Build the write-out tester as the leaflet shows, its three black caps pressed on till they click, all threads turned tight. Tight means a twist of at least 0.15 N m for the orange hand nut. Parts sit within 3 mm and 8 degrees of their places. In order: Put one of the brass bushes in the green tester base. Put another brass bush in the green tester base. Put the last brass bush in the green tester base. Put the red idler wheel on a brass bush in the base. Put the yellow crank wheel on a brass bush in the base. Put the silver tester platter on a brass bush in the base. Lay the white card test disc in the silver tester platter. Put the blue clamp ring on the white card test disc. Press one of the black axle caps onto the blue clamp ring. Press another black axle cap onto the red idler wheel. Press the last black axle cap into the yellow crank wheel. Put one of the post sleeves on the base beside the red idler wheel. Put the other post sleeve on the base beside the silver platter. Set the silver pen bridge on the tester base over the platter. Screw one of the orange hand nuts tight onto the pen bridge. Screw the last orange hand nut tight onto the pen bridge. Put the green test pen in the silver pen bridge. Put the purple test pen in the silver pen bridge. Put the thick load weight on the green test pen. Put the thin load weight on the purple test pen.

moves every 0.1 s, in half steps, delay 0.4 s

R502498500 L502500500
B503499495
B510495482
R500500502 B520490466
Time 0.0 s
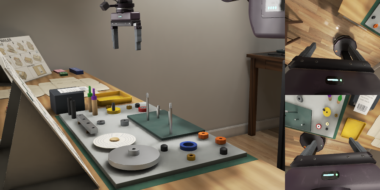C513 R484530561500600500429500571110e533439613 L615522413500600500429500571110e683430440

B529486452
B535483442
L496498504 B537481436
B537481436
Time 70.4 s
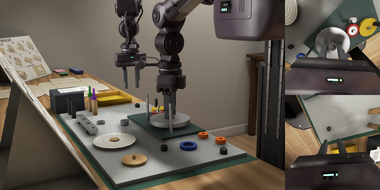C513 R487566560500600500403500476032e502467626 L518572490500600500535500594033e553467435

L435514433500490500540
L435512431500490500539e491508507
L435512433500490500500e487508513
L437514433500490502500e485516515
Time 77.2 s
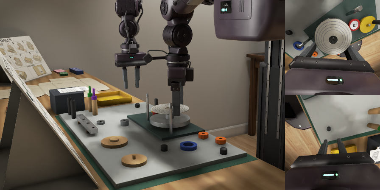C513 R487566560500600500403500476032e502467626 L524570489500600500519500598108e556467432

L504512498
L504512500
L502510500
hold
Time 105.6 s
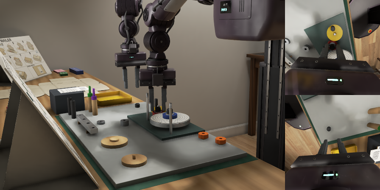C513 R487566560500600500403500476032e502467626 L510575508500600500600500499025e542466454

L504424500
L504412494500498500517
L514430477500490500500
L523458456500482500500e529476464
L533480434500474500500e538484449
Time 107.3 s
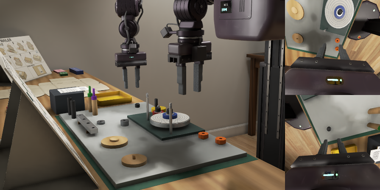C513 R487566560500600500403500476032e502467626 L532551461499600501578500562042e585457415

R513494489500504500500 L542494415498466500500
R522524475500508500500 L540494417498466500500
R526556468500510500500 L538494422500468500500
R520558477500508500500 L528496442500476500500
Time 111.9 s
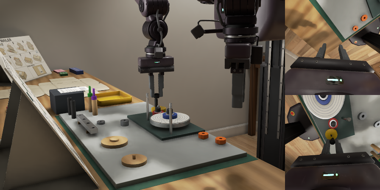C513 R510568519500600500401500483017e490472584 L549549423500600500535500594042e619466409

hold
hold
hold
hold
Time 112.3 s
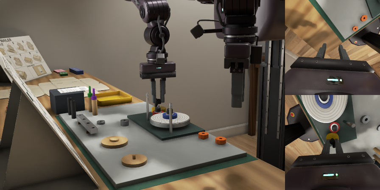C513 R510571519500600500401500484017e490473584 L549549423500600500535500594042e619466409

R502502502
R502504502
R502506504
R500508504
R500510502
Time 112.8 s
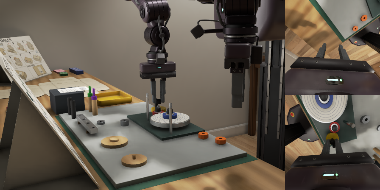C513 R510571519500600500401500483017e490473584 L549549423500600500535500594042e619466409

R502510502
R502510502
R502510502
R502510502
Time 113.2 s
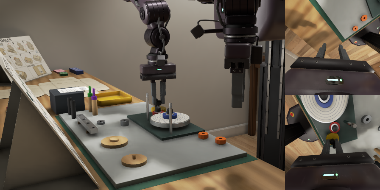C513 R510573519500600500401500483017e490474583 L549549423500600500535500594042e619466409

R502514502
R502516502
R500500502500500500500
hold
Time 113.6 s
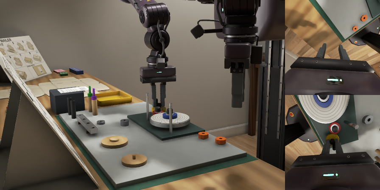C513 R510574519500600500401500483017e490475583 L549549423500600500535500594042e619466409

hold
hold
hold
hold
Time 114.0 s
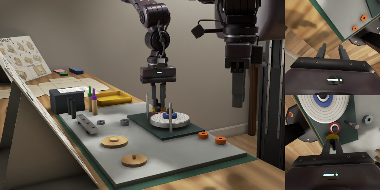C513 R510574519499600500401500483017e490475583 L549549423500600500535500594042e619466409

R502500502500500500510
R502500502500500500508
hold
hold
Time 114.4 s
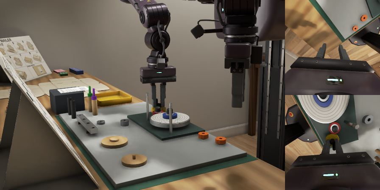C513 R510574519499600500401499484017e490475583 L549549423500600500535500594042e619466409

hold
hold
hold
hold
hold
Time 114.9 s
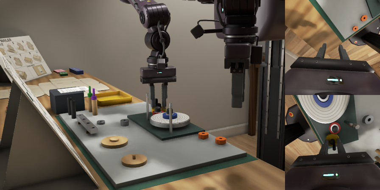C513 R510575519499600500401500483025e490475583 L549549423500600500535500594042e619466409

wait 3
R500478504
R498456504500500500505
R486450505500502500500e501464516
R467452510500506500500e505450516
R439466516500512500500e506458525
R414482520500518500500
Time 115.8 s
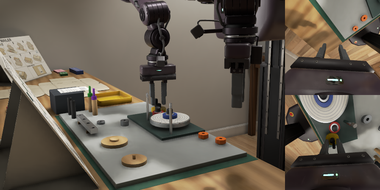C513 R510570520500600500401500484025e490473584 L549549423500600500535500594042e619466409

R404488521500520500500
R404488523500518500500
R404488523500518500500
R404486523500520500500
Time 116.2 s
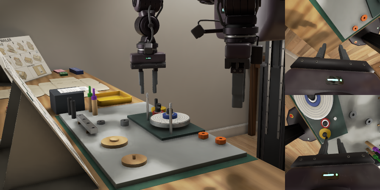C513 R497562522499600500400500493030e491465590 L549549423500600500535500594042e619467409

R404488521500518502500e500494496
R404490521500518502500e499494488
R404492521500520500500e497502480
R406498521500520500500e496508470
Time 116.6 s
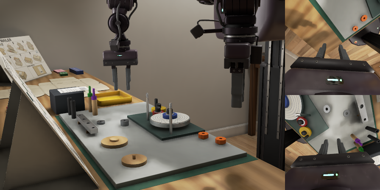C513 R475560527500600500400500507030e491465594 L549549423500600500535500594042e620467409

R404502523500518502500
R406506521500518502500
R420516518500516502500
R437524516500512502500
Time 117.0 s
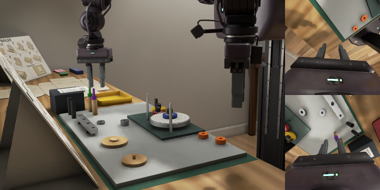C513 R453558532501600500402501522030e491465591 L549549423500600500535500594042e620466409

R463528511500508502500
R488528505
R500518502
R502504502
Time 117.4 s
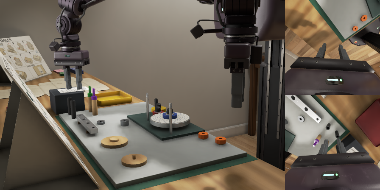C513 R435562535500600500406500534030e490470581 L549549423500600500535500594042e620466409

hold
hold
hold
hold
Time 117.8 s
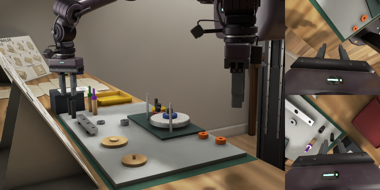C513 R433566536500600500406500535030e490473579 L549549423500600500535500594042e620466409

hold
hold
R504498502
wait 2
R504514504
R504530502
R504534502
R502528502
R502514504
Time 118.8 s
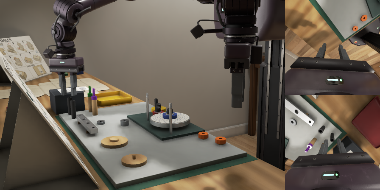C513 R433567536500600500406500535030e490473579 L549549423500600500535500594042e620466409

R504502502
hold
R502498502500500500470
hold
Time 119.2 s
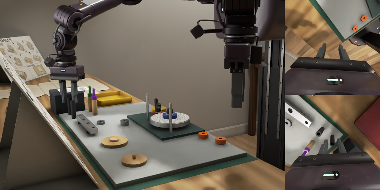C513 R433573536500600500406500535030e490477578 L549549423500600500535500594042e620466409

hold
hold
hold
hold
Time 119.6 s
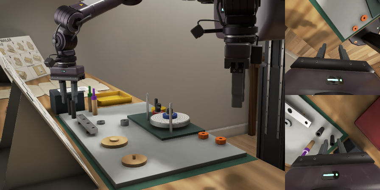C513 R433573536500600500406500535030e490477578 L549549423500600500535500594042e620466409

hold
hold
R504478502
R506454502
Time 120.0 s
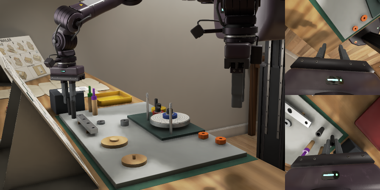C513 R433573536500600500406500535015e490477578 L549549423500600500535500594042e620466409

R516442497
R533444488
R558454476
R579466468
R587472464e503476512
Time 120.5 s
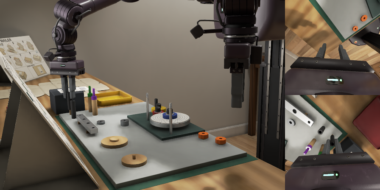C513 R434567536500600500406499535015e490474579 L549549423500600500535500594042e620466409

R589474462e506468506
R589472460e506464494
R589472460e507466488
R589474462e505478484
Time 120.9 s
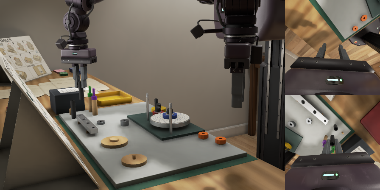C513 R450557528499600500406499535015e490466587 L549549423500600500535500594042e620466409

R589474462e507474480
R589472462e510466475
R589472462e508476471
R589472462e510474467
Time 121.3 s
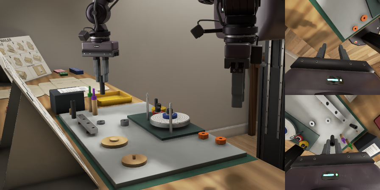C513 R469551519499600501406499535015e492459586 L549549423500600500535500594042e620466409

R585474464e515468461
R572486469e513480465
R556498478e506496472
R531512488498500498500
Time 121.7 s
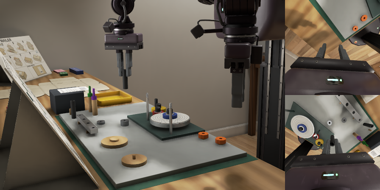C513 R489545510499600501406499535015e494452580 L549549423500600500535500594042e619466409

R512522497
R504518502
hold
hold
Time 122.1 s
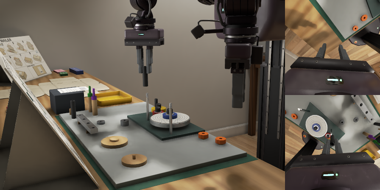C513 R501544504500600500406500535015e496450574 L549549423500600500535500594042e619466409

hold
hold
hold
hold
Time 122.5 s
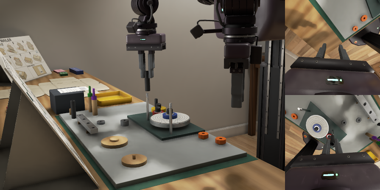C513 R502547504500600500406500535015e495451573 L549549423500600500535500594042e619466409

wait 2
R500500502
R498502502
R498506502
R500508502
R502508502
R502510504
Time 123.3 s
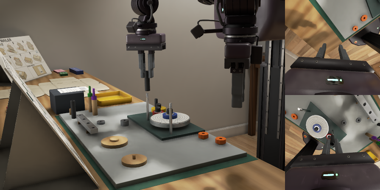C513 R501547504500600500406500535015e495451573 L549549423500600500535500594042e619466409

R502510504
R502510502
R502510502
R502508502
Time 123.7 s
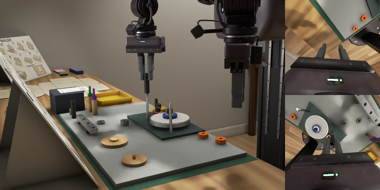C513 R501549504500600500406500535015e495452573 L549549423500600500535500594042e619466409

R500506502
hold
R502500504
R502500504
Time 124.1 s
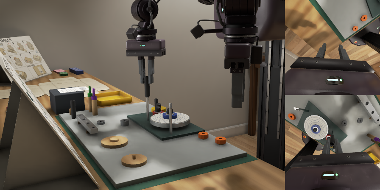C513 R501552504500600500406500535015e494454572 L549549423500600500535500594042e619466409

R500500502
hold
R502500502
R504500502
hold
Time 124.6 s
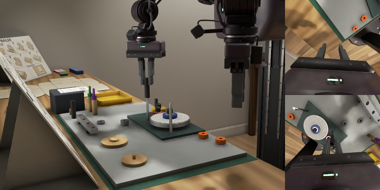C513 R501552504500600500406500535015e494454572 L549549423500600500535500594042e619466409

R502498504
hold
hold
hold
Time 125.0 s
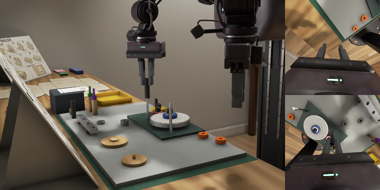C513 R501553504500600500406500535015e494455572 L549549423500600500535500594042e619466409

R500500502
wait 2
R502504502
R502506502
hold
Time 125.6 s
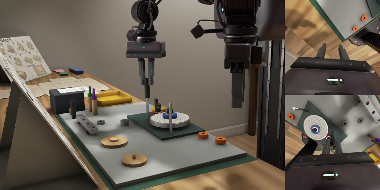C513 R501553504500600500406500535015e494455572 L549549423500600500535500594042e619466409

hold
hold
R502518504
R502542504
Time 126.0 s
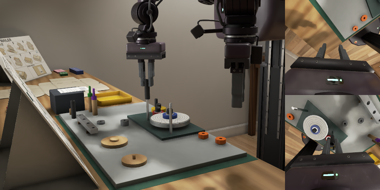C513 R501554504500600500406500535015e494455572 L549549423500600500535500594042e619466409

R500558502e498528478
R502562502
R502552502
R502538502500500500510
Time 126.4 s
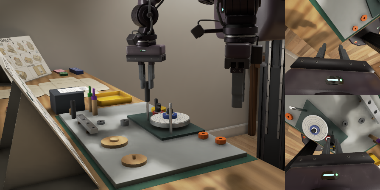C513 R501558504500600500406500535015e493458571 L549549423500600500535500594042e619466409

R502520504500500500508
hold
hold
hold
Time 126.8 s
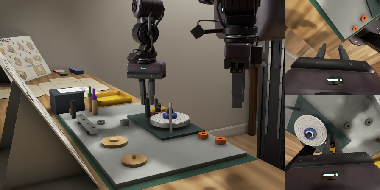C513 R501570504500600501406500535015e493464568 L549549423500600500535500594042e619466409

R500498502
hold
hold
hold
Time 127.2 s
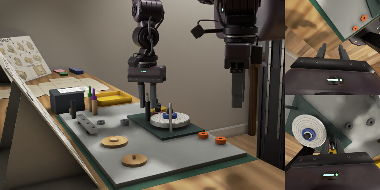C513 R501571504500600500406500535023e493464568 L549549423500600500535500594042e619466409

hold
R502474502
R500450502500500500507
R498432504
R492428505e507458517
R463452515e505470520
R434484525e498490524
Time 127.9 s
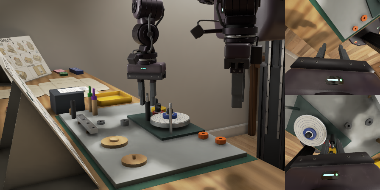C513 R501565504500600500406500535023e493462569 L549549423500600500535500594042e619466409

R412502530e496500524
R403508533
R403508535
R403508533
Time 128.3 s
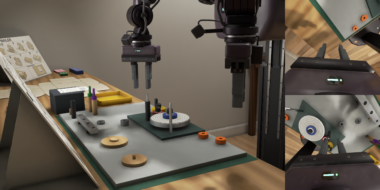C513 R493555507500600500406500535030e494455575 L550549423500600500535500594042e619466409

R403508533
R401508535
R401508535
R405510533500500502500e495532482
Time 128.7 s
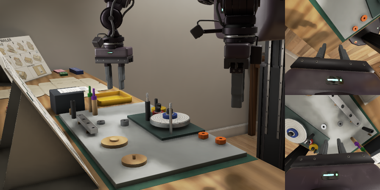C513 R471557514501600500406501535030e493457578 L549549423500600500535500594042e620466409

R416514530e494546477
R430520527
R459526517
R485528507
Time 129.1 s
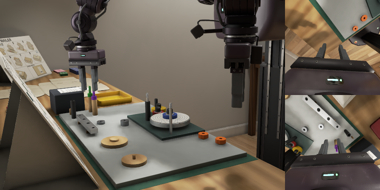C513 R449559521501600500406500535030e492462576 L549549423500600500535500594042e620466409

R500518502
hold
hold
hold
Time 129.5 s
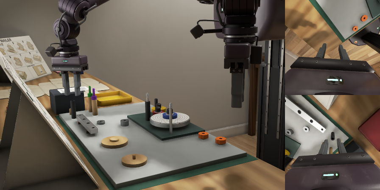C513 R438564524501600500406501535030e491468572 L549549423500600500535500594042e620466409

hold
R502514502
R502530502
R502532502e497536492
R504528504 Le494498500
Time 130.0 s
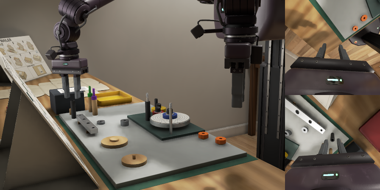C513 R438566524500600500406500535030e491469572 L549549423500600500535500594042e620466409

R502516504
R502502502
hold
R502498502498500500470
